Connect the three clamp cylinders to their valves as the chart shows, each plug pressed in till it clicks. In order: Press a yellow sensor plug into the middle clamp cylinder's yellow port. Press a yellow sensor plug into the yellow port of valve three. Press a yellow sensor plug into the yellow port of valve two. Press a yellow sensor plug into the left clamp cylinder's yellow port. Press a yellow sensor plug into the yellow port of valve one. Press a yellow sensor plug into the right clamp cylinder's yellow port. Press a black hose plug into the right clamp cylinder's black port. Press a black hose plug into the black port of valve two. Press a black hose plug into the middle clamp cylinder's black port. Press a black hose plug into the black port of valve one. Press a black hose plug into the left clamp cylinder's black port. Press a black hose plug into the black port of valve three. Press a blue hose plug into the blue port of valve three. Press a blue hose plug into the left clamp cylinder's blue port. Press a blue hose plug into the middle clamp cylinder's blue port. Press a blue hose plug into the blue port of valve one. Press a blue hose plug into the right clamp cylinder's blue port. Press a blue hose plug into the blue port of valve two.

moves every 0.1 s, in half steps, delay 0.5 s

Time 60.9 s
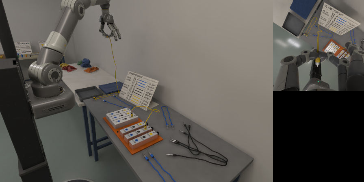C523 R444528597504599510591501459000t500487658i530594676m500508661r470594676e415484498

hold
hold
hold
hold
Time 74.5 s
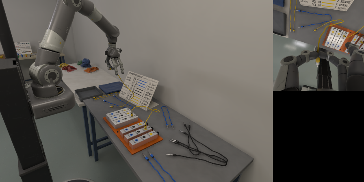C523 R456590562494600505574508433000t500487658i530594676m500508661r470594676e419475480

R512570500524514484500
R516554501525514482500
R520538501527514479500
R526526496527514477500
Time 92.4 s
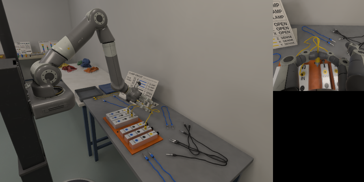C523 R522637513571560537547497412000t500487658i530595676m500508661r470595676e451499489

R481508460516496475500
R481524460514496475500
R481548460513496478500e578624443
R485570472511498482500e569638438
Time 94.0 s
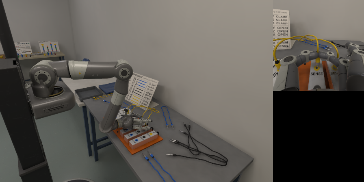C523 R518661498586508550550500414000t500487658i530595676m500508661r470595676e486560467

hold
hold
hold
hold
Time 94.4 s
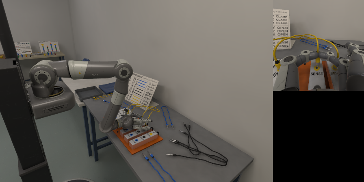C523 R518661498586508550550500414000t500487658i530595676m500508661r470595676e486560467

R500504502502500498500
R501508504
R501510504502502498500
R500510502501502496500
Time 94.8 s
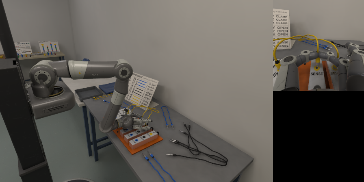C523 R518661498586508550550500414000t500487658i530595676m500508661r470595676e486560467

R500512500502500498500
R500510500
R496506499
R493506495498500502500
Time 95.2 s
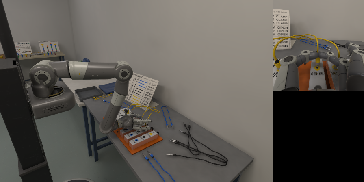C523 R518662499586507550550500414000t500487658i530595676m500508661r470595676e486562466

R491506493
R489506492498500502500
R488506490497500505500
R486506488
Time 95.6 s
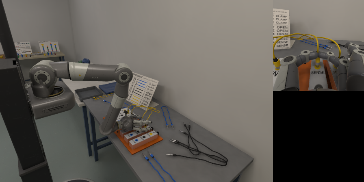C523 R518664499586505550550500413000t500487658i530595676m500508661r470595676e486566465

R484506488497500505500t500517489m500474480
R486508490
R491508491495500505500
R492510491493502505500
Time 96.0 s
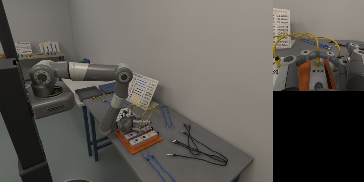C523 R517664498586506550550500414000t500487658i530595676m500508661r470595676e486565465

R495510493492502503500
R495510495492500503500
R495510495493500505500e493496521
R495510495493502505500e494492523
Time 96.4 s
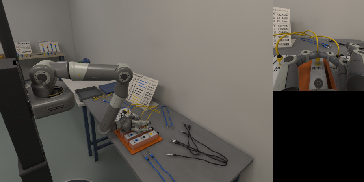C523 R515664497586508550551499414000t500486659i530595676m500508662r470595676e486564464

R497510496492502503500
R497510494492502503500
R497512494
R497514494494500503500
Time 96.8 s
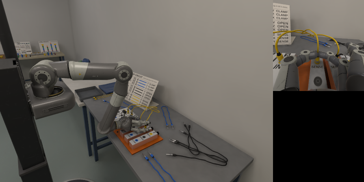C523 R515665497586511550551496414000t500486659i530595676m500508662r470595676e486563467

R495514495494500503500
hold
R502502500500500500500t500519487m500472479
hold
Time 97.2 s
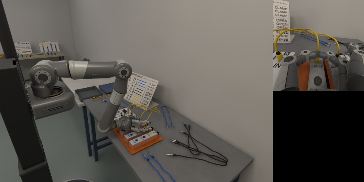C523 R515665497586514549550493414000t500486659i530595676m500508662r470595676e485561471

R500502500
hold
hold
hold
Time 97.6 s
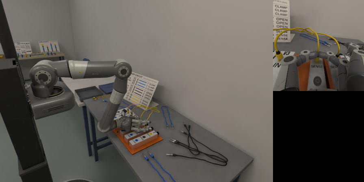C523 R515665497586515549551493414000t500486659i530595676m500508662r470595676e484561471

hold
R500500498t500517488i500501500m500474481r500501499
R498498498498500502500t500509492i500512494m500486488r500511494
R489494494495500509500t500496498i500520489m500505496r500523487
R480490487492498515500t500490498m500514498r500522487
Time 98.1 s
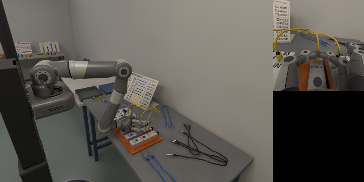C523 R515665497586514549551492414000t500486660i530595676m500508662r470595676e484561471

R471476482490498524500t500488499i500516489m500516499r500516489
R469464483487498532500t500491500i500513489m500512501r500510491e461390561
R477452485485500535500t500496500i500510492m500505501r500507494e444366568
R487446492485504535500m500500501e429358560
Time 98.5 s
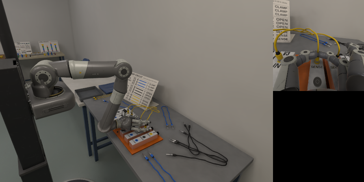C523 R515665497586515549551493414000t500486660i530597675m500508662r470597675e484560471

R498448500487506532500
R506454509489506530500
R505460521488506528500
R501462532488506528500
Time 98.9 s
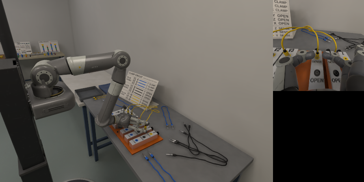C523 R510661494581533549553496415023t500476658i530619662m500522659r470620661e480544479

R493466542486504529500
R486468551486500527500
R479468556486498527500
R471468559484498527500e426438492
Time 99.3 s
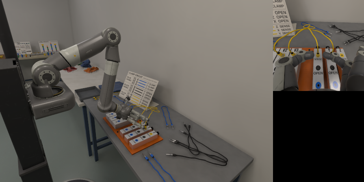C523 R508650493571555543551501414024t500475657i530625657m500523660r470625657e465517488

R460466563482498525500
R451468571482498525500
R440472579480496526500
R431476586480494526500
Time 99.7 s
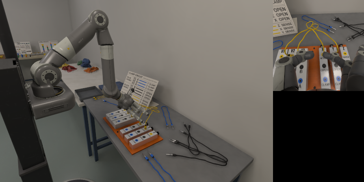C523 R507643502559572536548504413024t500475658i530625657m500522660r470624657e448497489

R420484592480494526500
R412490593480494526500
R408494594483496523500e484508527
R408498594485496521500e489516532
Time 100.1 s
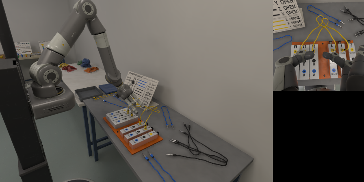C523 R498637516544586527549502413024t500475658i530625657m500522660r470624657e433485487

R408502594487496518500
R406506594491498518500
R407510592492498515500
R409516590494498513500
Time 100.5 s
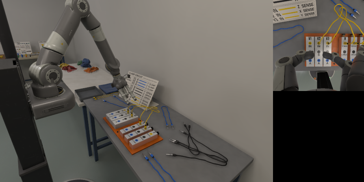C523 R481633534526595514552499415024t500475658i530625657m500522660r470624657e424482490

R409526588494498511500
R408534586493498509500
R410542583495498509500
R412546581497498507500e479560556
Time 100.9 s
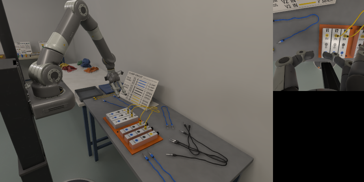C523 R460633555513599505554498416024t500475658i530625657m500522660r470624657e420486498

R413550579499498504500
R413550579501498504500
R413550579
R415550578504498501500
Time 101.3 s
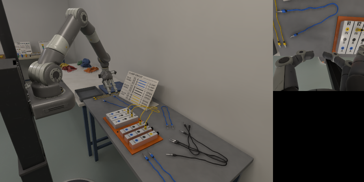C523 R437639577504600499555497417024t500475658i530625657m500522660r470624657e413500515

R424550569506498501500
R437548559
R452546544504500501500
R467546534
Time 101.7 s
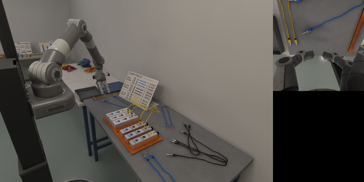C523 R420649592500600497556497417024t500475658i530625657m500522660r470624657e408511524

R481540519
R489530510
R497516505
hold
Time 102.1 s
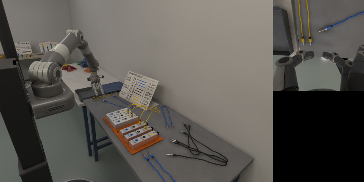C523 R403660607500600498557498418024t500475658i530625657m500522660r470624657e399527533

hold
hold
hold
hold
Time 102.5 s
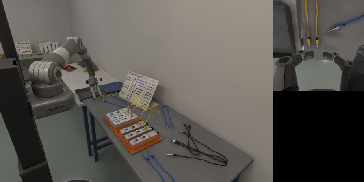C523 R398669613499600499557499418024t500475658i530625657m500522660r470624657e395538536

hold
R509514507500496498500
R520528513500492498500
R527538516498490498500
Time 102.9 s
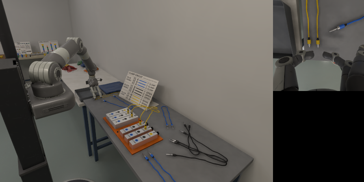C523 R398669613499600499557500418024t500475658i530625657m500522660r470624657e396538536

R529542520497490496500
R523546515499492496500
R513544508502494498500
R507534503
R504524501
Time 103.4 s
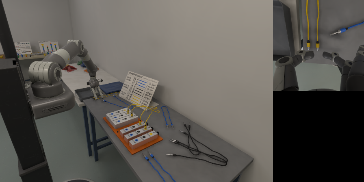C523 R401673615500600499560499420024t500475658i530625657m500522660r470624657e396542537

R502512502
R500506498
Rt500500501
R498502498498500500500
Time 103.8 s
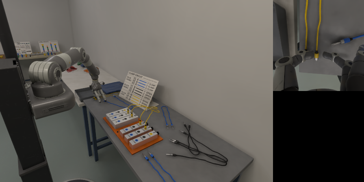C523 R405683617502600498565497424024t500475658i530625657m500522660r470624657e398555539

hold
hold
Rt500499501
hold
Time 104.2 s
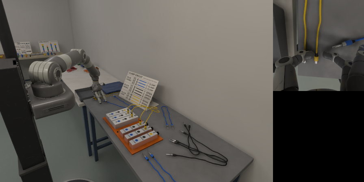C523 R405685618502600499565498424024t500475657i530625657m500522660r470624657e398558539

hold
R496502499t500505501m500495500
R494502501
R494502501m500495500
Rt500504500m500495500
R498504498t500503500m500495500
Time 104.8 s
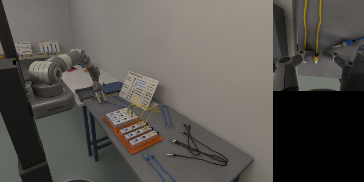C523 R405685618502600498564497424023t500476657i530625657m500522660r470624657e398558539

Rt500503500m500495500
Rt500503500m500495500
Rt500504500m500495500
Rt500504500m500495500
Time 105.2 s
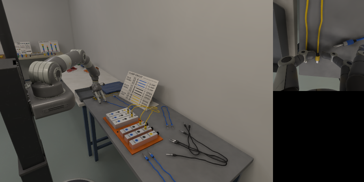C523 R404685618502600498564497424014t500481658i530625657m500518660r470624657e398559539

Rt500504500m500496500
Rt500502498m500494496r500499501
R500500498t500508494i500496503m500485489r500494505
R500492498t500513490i500493506m500476482r500493506
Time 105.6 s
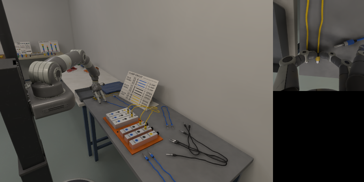C523 R404685619502600498564497424005t500484658i530625657m500512660r470624657e398559539

R500478498t500515490i500492507m500475482r500492506
R500460498t500517489i500492506m500474482r500492506e504464499
R500448500i500492506r500492506e506456497
R502446500t500513493i500492506m500480487r500492505e505454495
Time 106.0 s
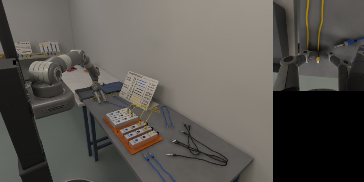C523 R404685618502600498565497424001t500485658i530625657m500510661r470624657e398559539

R500450500t500510495i500492505m500484491r500492505
R500460498t500507496i500492505m500487493r500492505
R500470498i500495503r500492505
R500482500i500495503r500492505
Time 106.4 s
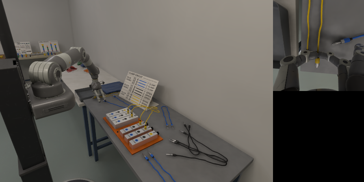C523 R404679618502600498565497424000t500487657i530615665m500508660r470615665e398555539

hold
hold
hold
R509482505500496500500
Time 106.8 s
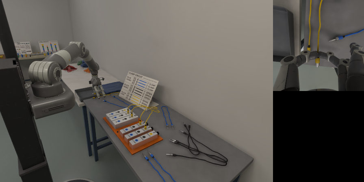C523 R404669618502600498565497424000t500487658i530605671m500508661r470605671e398545538

R518460511502492500500
R529438518502488500500t500509495i500499500m500486491
R538422522502486500500t500508495m500487492
R545408527504484497500i500499500
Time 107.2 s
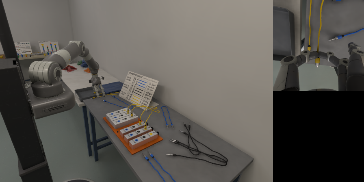C523 R404668618502600498565497424000t500487658i530602674m500508661r470599675e398544537

R548402531506480497500i500497501
R548400531506480497500i500496502m500486491
R549400527506482497500t500510494m500484490
R548396521506482497500t500512493i500497501m500481488
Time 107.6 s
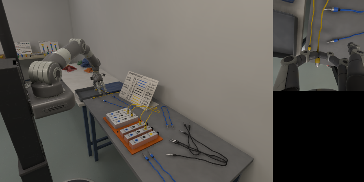C523 R409658621503600499570498428000t500487658i530601674m500508661r470598675e400540537

R543394513506482497500t500513491m500479485
R538392500504484497500t500515490m500477483
R532392487500486500500t500517489m500474481
R528392471496488501500
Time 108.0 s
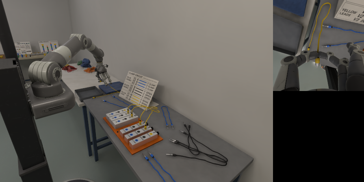C523 R421633629505600505580499440000t500487658i530597676m500508661r470598675e405530533

R522394460492488501500
R517394453492488501500
R514396449494488501500e512442460
R513398445494488501500
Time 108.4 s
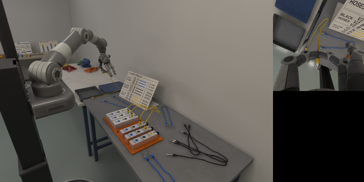C523 R429613630506599509587500450000t500487658i530595676m500508661r470598675e408522530

R513402441494488501500
R512406435496488501500
R511412427494488499500
R511422415492488499500
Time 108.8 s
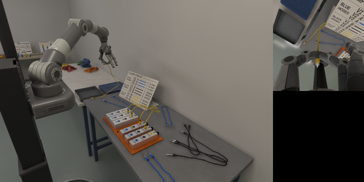C523 R433589621504600506591499459000t500487658i530595676m500508661r470598675e410509522

R507434406492488499500
R504446398490488502500
R503452392490490502500
R503458392494494501500
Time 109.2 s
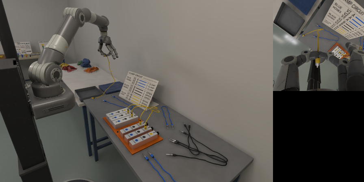C523 R436568608504600504595498467000t500487658i530595676m500508661r470598675e411494510

R505460390496496501500
R510466389498502502500
R519480392503510504500
R537516405505518505500
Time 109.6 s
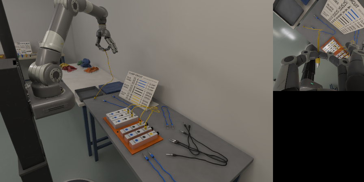C523 R437554586503600500597497476000t500487658i530595676m500508661r470598675e409480494

R553550427509526505500
R559578462513530506500t500515490i500499501m500475482
R558594493515532506500t500516489
R556602511519534503500t500517489i500499500m500473481
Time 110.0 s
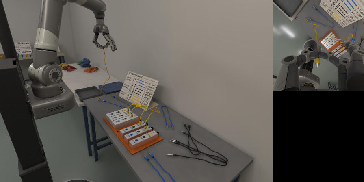C523 R439546563503600500597497477000t500487658i530595676m500508661r470598675e404469473

R554602520522536500500
R552598520524538498500
R548594521525536494500
R544588521525534490500
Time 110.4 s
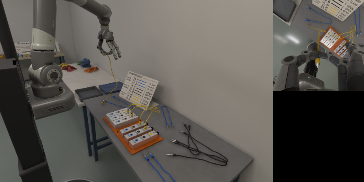C523 R450558550499600508591504459000t500487658i530595676m500508661r470598675e402466461

R541584518524532486500
R539580514522530484500
R534578511521528482500
R528572508519526481500
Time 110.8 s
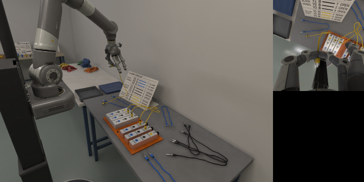C523 R462580554503597523577513437000t500487659i530594676m500508661r470598675e408468466

R521568503519524481500
R514558500519520479500
R509550494519518477500
R505542493516518473500
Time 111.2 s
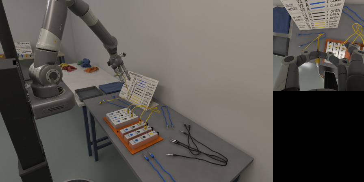C523 R471599558518591536562518423000t500487659i530594676m500508661r470598675e412470473

R502538489514518471500
R500534488513516469500
R499532484511514468500
R499534480506512465500
